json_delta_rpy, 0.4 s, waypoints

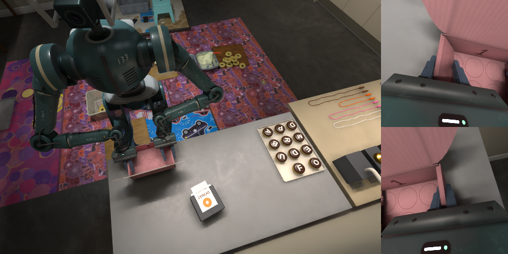R 381 -70 27, 66 4 -75, 6 -100 0, 9. L 362 134 36, 67 2 -74, 3 -100 0, 40. Base. Camera 703 185 946, -47 9 -88, 23 97 -2

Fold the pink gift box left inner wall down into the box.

{"right": {"position": {"x": -2.1, "y": 1.5, "z": -2.9}, "rotation": {"roll": 0.3, "pitch": 0.2, "yaw": 1.1}, "grip": 0.01}, "left": {"position": {"x": -0.5, "y": 4.6, "z": -5.8}, "rotation": {"roll": 0.4, "pitch": 0.5, "yaw": 0.1}, "grip": 0.36}, "base": {"forward": 0.0, "left": 0.1, "turn_left": 0.0}}
